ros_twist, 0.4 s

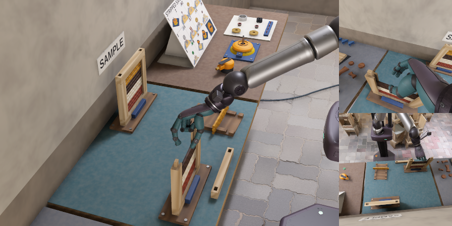R 562 443 1081, 3 50 -87, 100 -1 3, 31, tips 15 24 124, 24 70 125, 7 70 125, -10 40 64, -21 38 58. Base. Camera 221 1467 1999, 29 -75 -60, -94 -34 -2

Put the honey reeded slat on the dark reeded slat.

twist: {linear: {x: -0.005, y: -0.216, z: 0.042}, angular: {x: 0.03, y: 0.01, z: -0.03}}
gripper: {position: 0.031}
thumb: {thumb_x: 0.000, thumb_y: 0.000, thumb_z: 0.000}
index: {index_x: -0.002, index_y: 0.000, index_z: 0.000}
middle: {middle_x: 0.000, middle_y: 0.000, middle_z: 0.000}
ring: {ring_x: 0.000, ring_y: 0.000, ring_z: 0.003}
little: {little_x: 0.000, little_y: 0.000, little_z: 0.000}
cmd_vel: {linear: {x: 0.000, y: 0.000}, angular: {z: 0.000}}
